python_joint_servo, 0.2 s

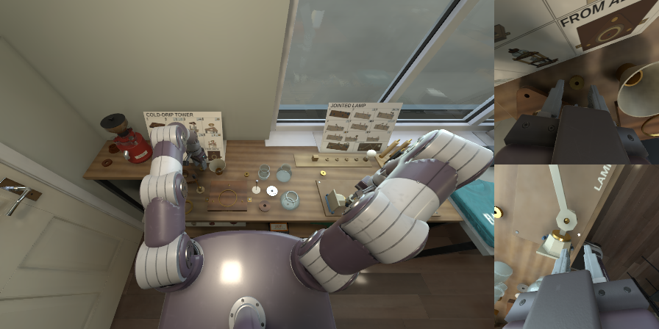R joints 50 20 38 90 -1 33 6, 305 -483 151, -1 0 -100, -83 -56 1, 28. L joints 9 69 2 68 0 41 -40, 565 267 45, -1 0 -100, -51 -86 1, 46. Torso joints 785. Base. Head 0 54. Camera 16 -1 821, 58 0 -81, 0 -100 0
right.servo_j([0.874, 0.342, 0.659, 1.568, -0.010, 0.572, 0.105])
right.gripper.move(0.028)
left.servo_j([0.156, 1.204, 0.039, 1.194, 0.005, 0.711, -0.692])
left.gripper.move(0.046)
torso.move(0.785)
base.move(0.000, 0.000, 0.000)
head.move(-0.001, 0.948)

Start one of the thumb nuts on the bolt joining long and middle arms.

left.servo_j([0.155, 1.242, 0.045, 1.167, 0.005, 0.692, -0.691])
